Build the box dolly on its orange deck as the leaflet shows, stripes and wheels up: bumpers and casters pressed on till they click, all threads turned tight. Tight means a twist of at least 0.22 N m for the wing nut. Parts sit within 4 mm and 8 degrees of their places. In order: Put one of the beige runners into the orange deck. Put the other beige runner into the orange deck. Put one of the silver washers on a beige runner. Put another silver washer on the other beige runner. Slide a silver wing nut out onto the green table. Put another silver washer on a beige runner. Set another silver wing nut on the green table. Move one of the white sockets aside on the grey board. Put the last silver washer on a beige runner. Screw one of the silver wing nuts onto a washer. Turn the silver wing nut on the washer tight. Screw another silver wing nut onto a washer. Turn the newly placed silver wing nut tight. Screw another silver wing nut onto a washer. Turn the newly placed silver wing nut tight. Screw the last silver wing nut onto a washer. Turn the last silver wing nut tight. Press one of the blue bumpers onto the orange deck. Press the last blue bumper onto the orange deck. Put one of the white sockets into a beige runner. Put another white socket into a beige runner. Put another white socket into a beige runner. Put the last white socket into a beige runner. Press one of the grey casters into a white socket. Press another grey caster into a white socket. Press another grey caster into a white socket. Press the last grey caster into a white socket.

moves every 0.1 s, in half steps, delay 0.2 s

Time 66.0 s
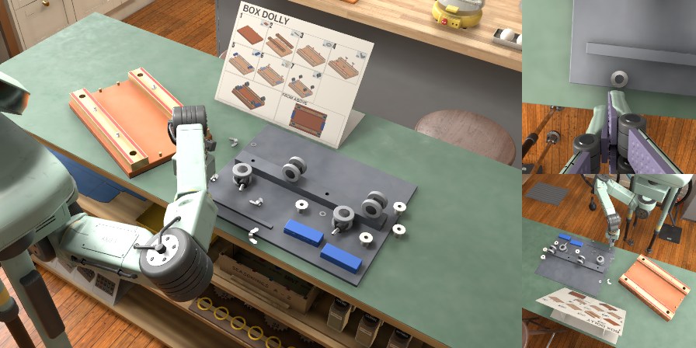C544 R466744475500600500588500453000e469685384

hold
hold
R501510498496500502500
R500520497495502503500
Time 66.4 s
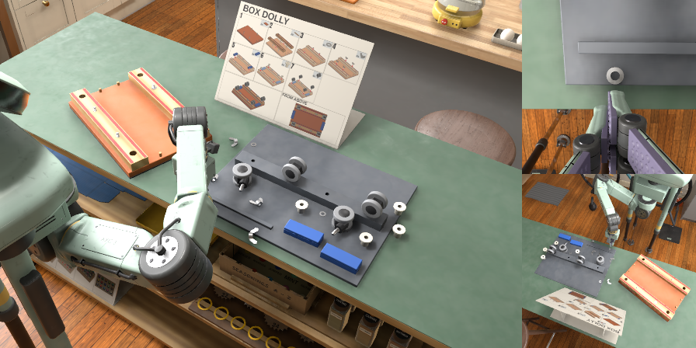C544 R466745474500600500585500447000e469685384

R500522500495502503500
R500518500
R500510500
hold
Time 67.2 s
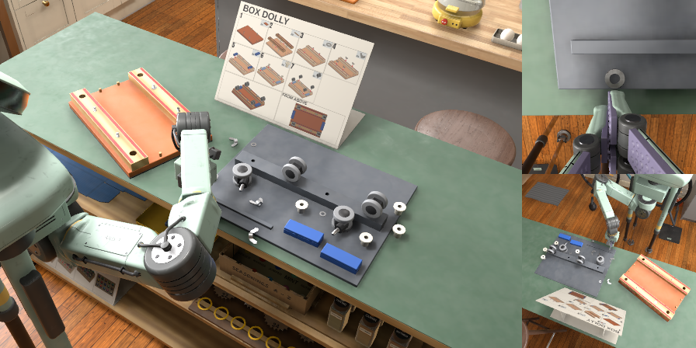C544 R466749474498600496584500446000e471686386

R510502516
R508502515
R506502511
hold
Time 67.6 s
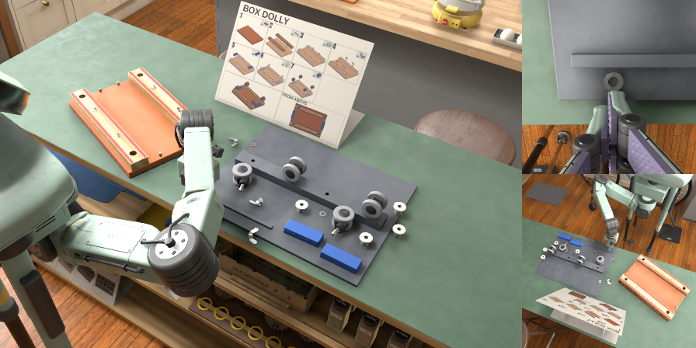C544 R468749476498600496584500446000e472686388

hold
hold
R502496504
R502492504
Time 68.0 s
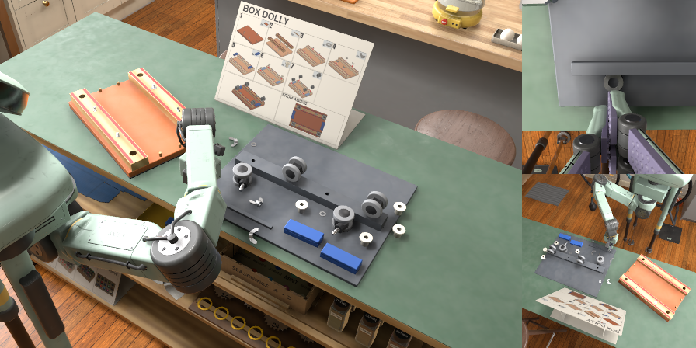C544 R469749477498600496584500446000e473686390

R502488504
R503488505
R503490508
R505492510
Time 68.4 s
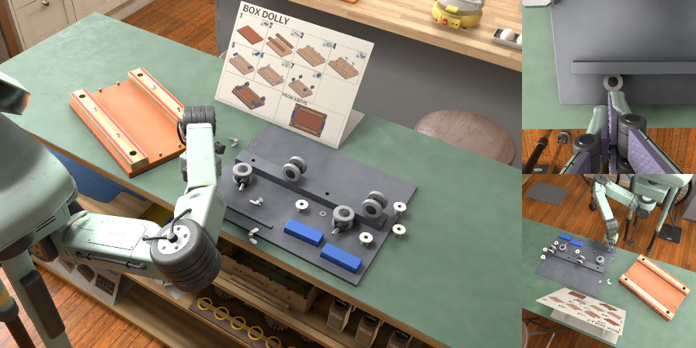C544 R469748478498600496584500446000e472685390

R505494510
R506496508
R506498508
R505498507
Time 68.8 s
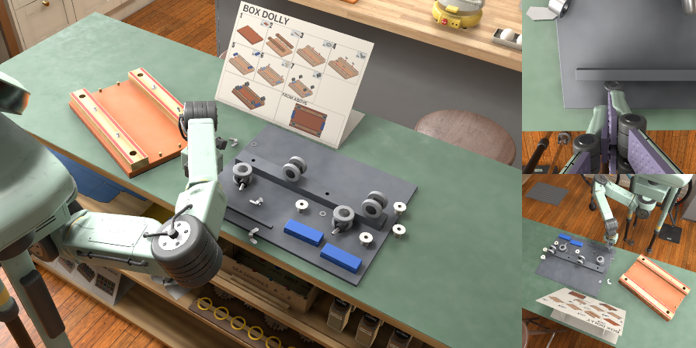C544 R470746479498600496584500446000e473684392

R502498504
R502498501
R500496500
R498494499
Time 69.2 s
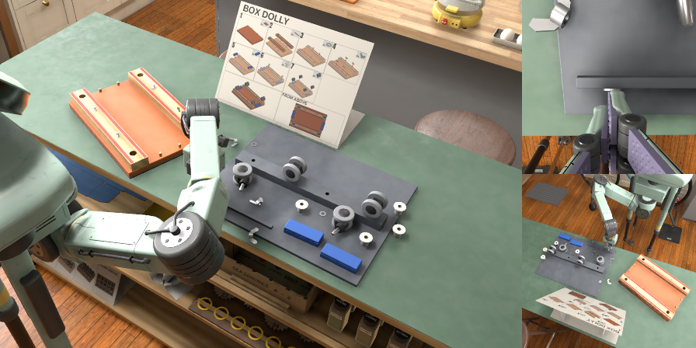C544 R471745481498600496584500446000e474684393

R495496493
R494500489
R495502490
hold
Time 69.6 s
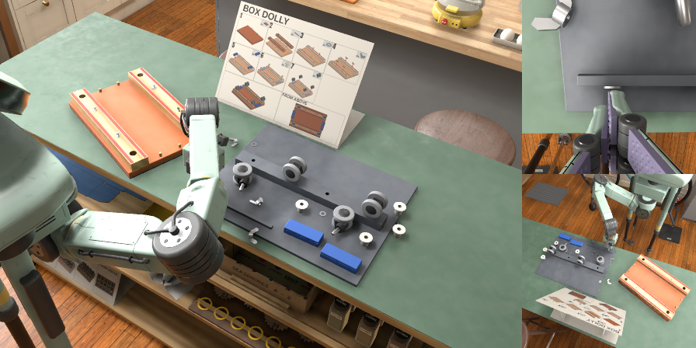C544 R470744480498600496584500446000e473684392

hold
hold
R497512497
R495522496
R500520500
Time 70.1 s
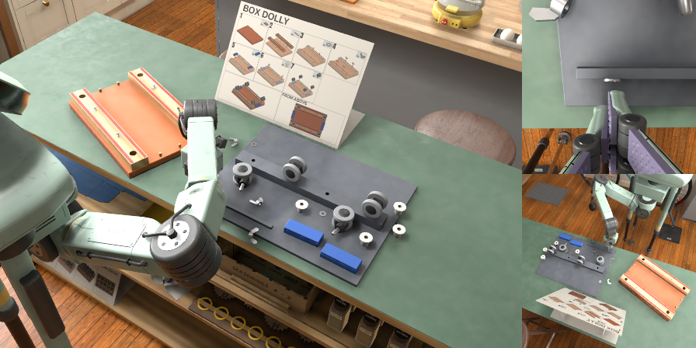C544 R470745479498600496584500446000e473684391

R505512504
R506506508
R505500510
R503496505
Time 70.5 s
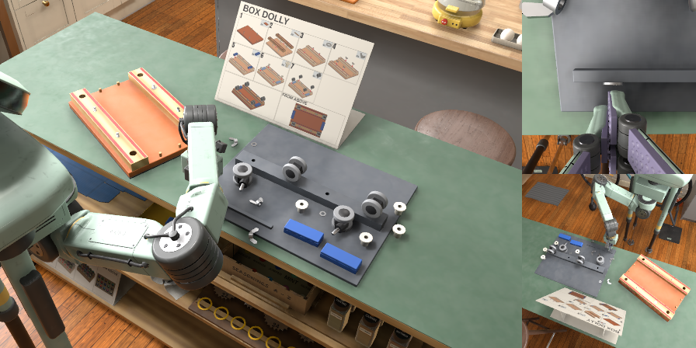C544 R470748479498600496584500446000e473685391

R502494501
R502492501
R500494503
R500496503
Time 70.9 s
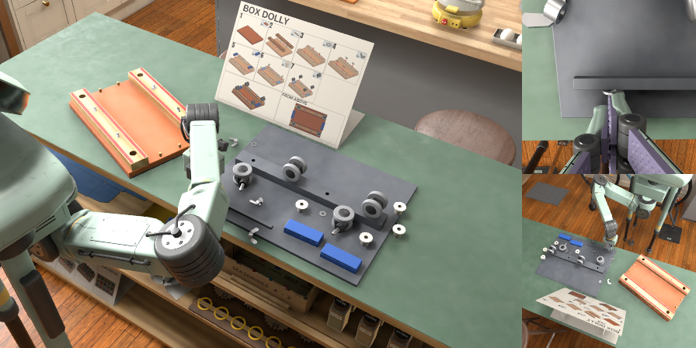C544 R470748480498600496584500446000e474685392

R502496504
hold
R502500501
hold
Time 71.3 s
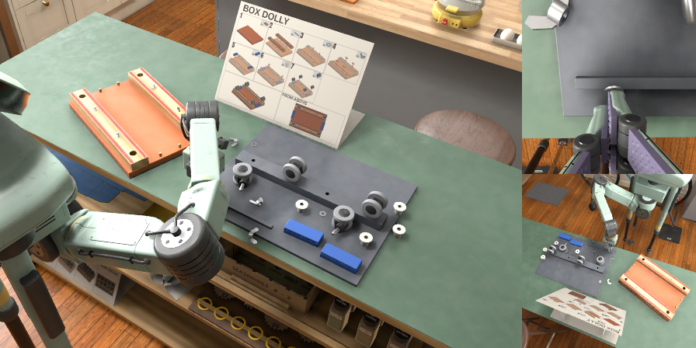C544 R471747481498600496584500446000e474685393

hold
hold
R500498500500498500526
R502490501500492500500
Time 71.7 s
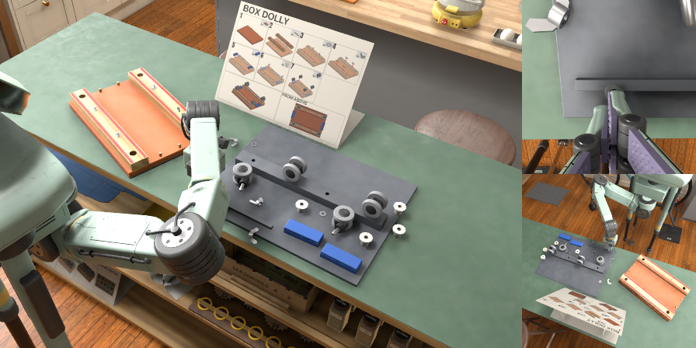C544 R471747481498600496584500446000e474685393

R503482503500480500500
R505482504500456500500
R506486508503432500500
R508490509503414500500
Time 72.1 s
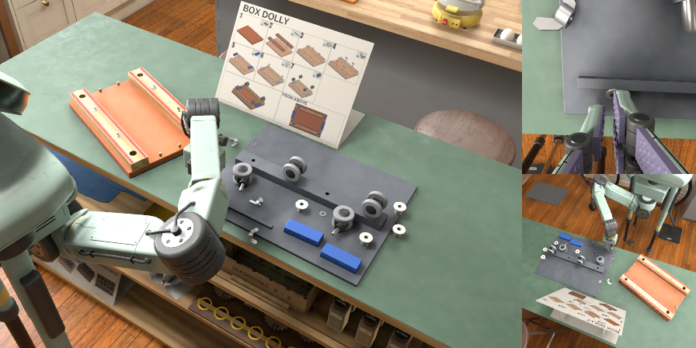C544 R471745481498600496588500452012e474685393

R508492509503404500500
R511494509503398500500
R511492509503400500500e511524509
R509492508500406500500e505504507
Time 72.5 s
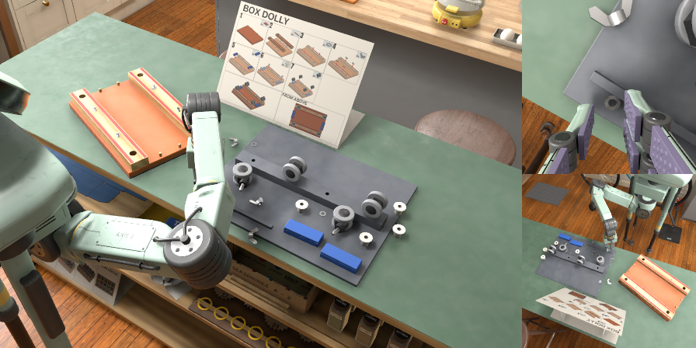C544 R473742483500600498599500511026e477691395

R508494509500412500500e506506508
R505496507502438501500e506512505
R505498504502462501500e500500500
R502498501500480500500
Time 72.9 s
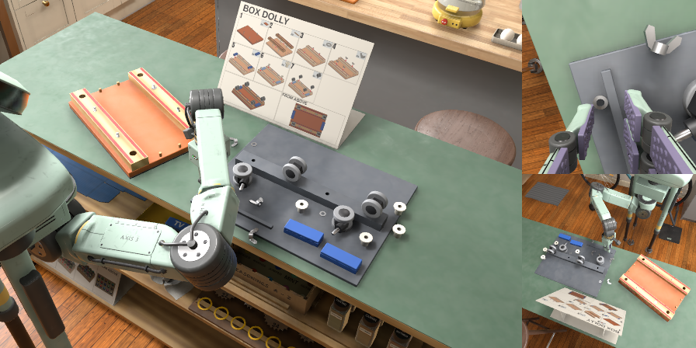C544 R475741485501600499568500573026e479695397

hold
hold
hold
R500502497500512500474
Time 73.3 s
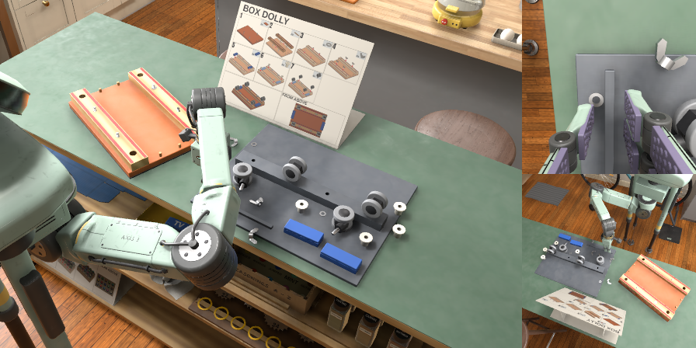C544 R475740485500600500553500585026e479695397

R497502495500528500500
R491504489500550500500
R486506485500572500500
R486508482500588500500
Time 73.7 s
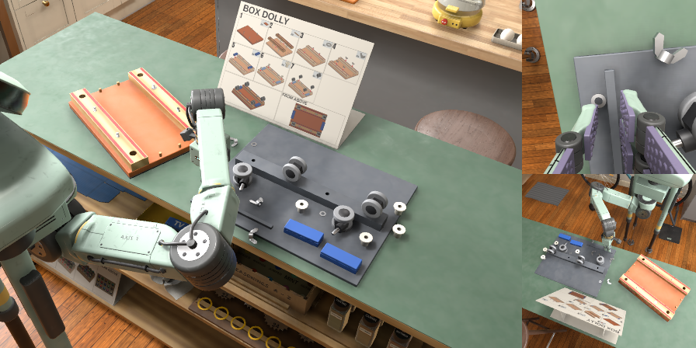C544 R475741485500600500565500576015e479694396

R485510481502596501500e471458472
R485510481502598501500e474466475
R485508481500598500500e487494481
R486508482500592500500e487496481
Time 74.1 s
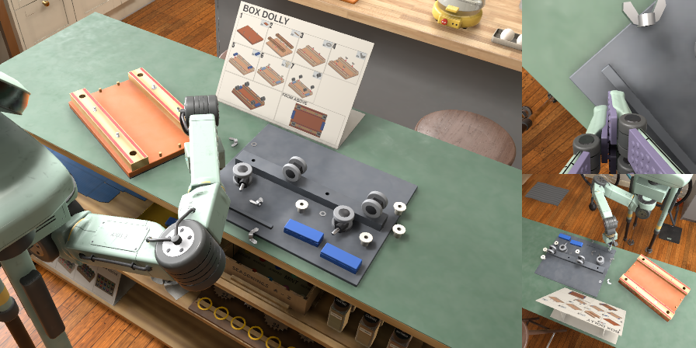C544 R471743481500600500598500520000e474687391

R488508484500582500500e489498482
R491506486500560500500e498512487
R495504493502536501500e501514493
R497502497500516500500e500504497
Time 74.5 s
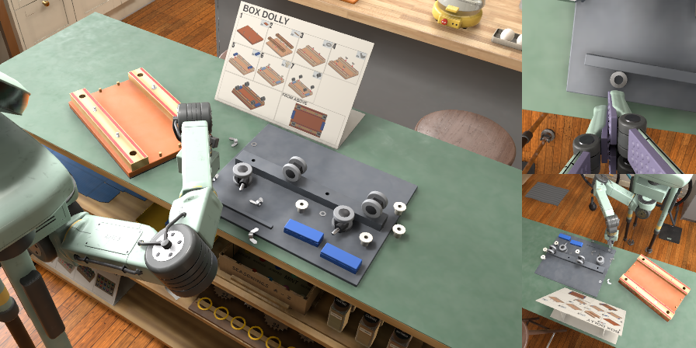C544 R468744477501600500590500456000e471685387

R498500499
R500500500500500500500
hold
hold
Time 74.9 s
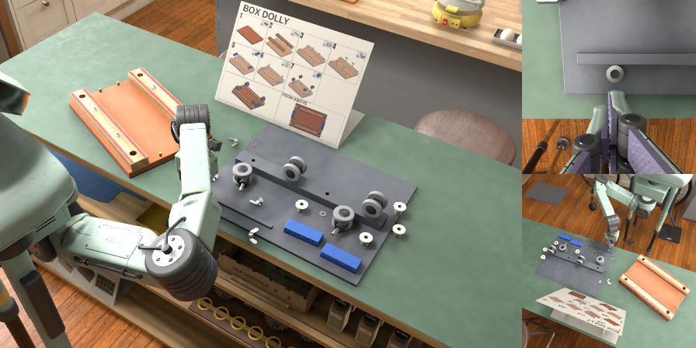C544 R468745476501600500585500447000e471687386

R500510500496500502500
R502522501493502505500
R502524501493502505500
R502518501
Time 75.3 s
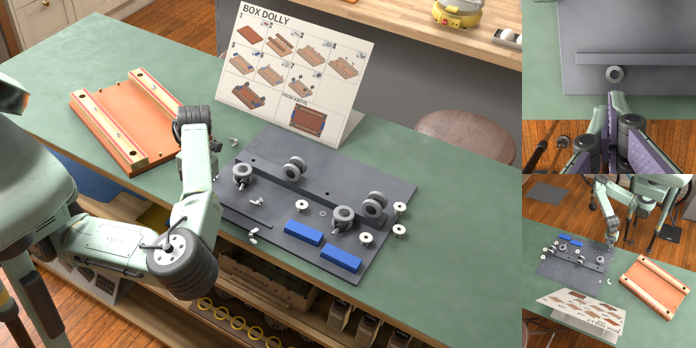C544 R468746476499600498584500446000e471687387

R503508505
R505502510
R505502507
R503502503
